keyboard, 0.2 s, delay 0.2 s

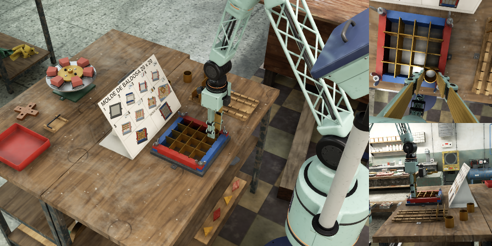R 129 1320 1380, 1 100 -1, 52 0 86, 45. Base. Camera 1403, 0 68 73, 100 0 0

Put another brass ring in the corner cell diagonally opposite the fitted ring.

> r3 z11
